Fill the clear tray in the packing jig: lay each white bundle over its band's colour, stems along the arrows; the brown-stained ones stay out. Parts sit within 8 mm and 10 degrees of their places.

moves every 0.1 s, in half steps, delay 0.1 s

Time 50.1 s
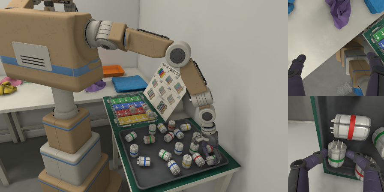C526 R588649395525596486469521593033t500476646i500526646e537536416 L377564568500600500595500469126t500575646i500426647e331489542

R498468498t500512496
R491444505
R476418521500494502500e476430430 Le504502502
R457418547500484504500
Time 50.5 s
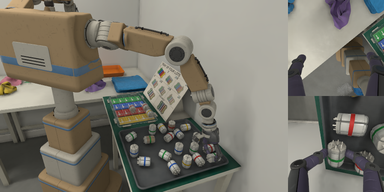C526 R587641397526596487469521593033t500476646i500525646e534526404 L377564568500600500595500469126t500575646i500426647e331489542

R438438578500474504500
R423470597503468506500
R419488602503466508500
R417496600501466508500
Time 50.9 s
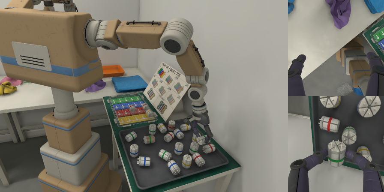C526 R574631414525597492450520585033t500476646i500525646e530518398 L377564568500600500595500469126t500575646i500426647e331489542

R415498600501468508500
R415498600501468508500
R413498603501466508500
R417496600501468506500
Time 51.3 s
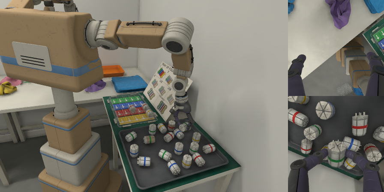C526 R556631436521598498430516570033t500476646i500525646e533520404 L377564568500600500595500469126t500575646i500426647e331489542

R417496600501468506500
R417498600499468508500
R419498600499468506500
R419498598499468506500
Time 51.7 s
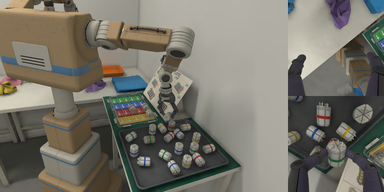C526 R536631461516599503413512548033t500476646i500525646e538530417 L377564568500600500595500469126t500575646i500426647e331489542

R415498600497468506500e513548611
R415496600497468506500
R417494602496468504500
R415498600497468506500e479520633
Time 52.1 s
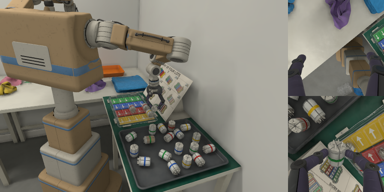C526 R520631481511599504404509528031t500477645i500524646e539539442 L377564568500600500595500469126t500575646i500426647e331489542

R417498600497468506500e469494636
R419496600496468504500e455482636
R417494602496468504500e444484627
R417496600496468504500e433492614
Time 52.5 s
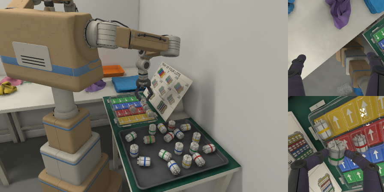C526 R503631504506600503400506504031t500477645i500524646e530537471 L377564568500600500595500469126t500575646i500426647e331489542

R417498598496468504500e422488608
R415498600496468504500
R417498600496468502500
R424506589496472502500
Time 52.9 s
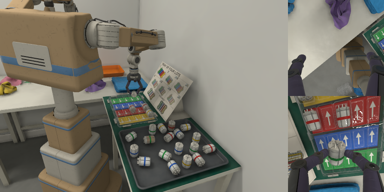C526 R483631528502600500403502477031t500477645i500524646e512536492 L377564568500600500595500469126t500575646i500426647e331489542

R436514576498476502500
R457520549500484502500
R478524523502490502500
R494518505
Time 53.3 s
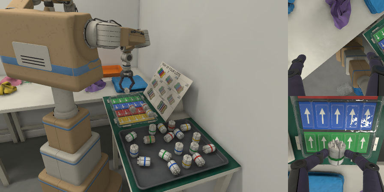C526 R473635540501600498407500465031t500477645i500524646e496539501 L377564568500600500595500469126t500575646i500426647e331489542

R502506498502500500500
R502500496
hold
hold
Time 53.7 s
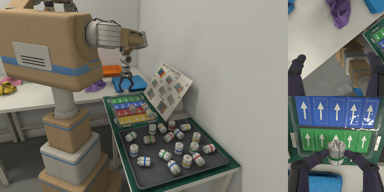C526 R473637541501600499407500464031t500477645i500524646e495540501 L377564568500600500595500469126t500575646i500426647e331489542

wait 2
R503498494
hold
R502498496
hold
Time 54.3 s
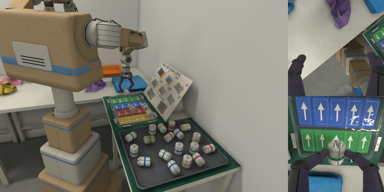C526 R473637540501600499407500464031t500477645i500524646e496540501 L377564568500600500595500469126t500575646i500426647e331489542

hold
R500506498
R500518500
R500528500
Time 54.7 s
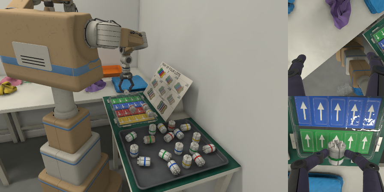C526 R473639541501600498407500464031t500477645i500524646e495542501 L377564568500600500595500469126t500575646i500426647e331489542

R498532500500500500500
R500530498
R500522498
R500516496
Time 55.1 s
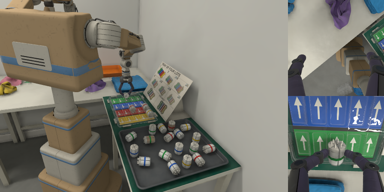C526 R473647541501600498407500464031t500477645i500524646e491546501 L377564568500600500595500469126t500575646i500426647e331489542

R500508496
hold
hold
Rt500511497i500483494
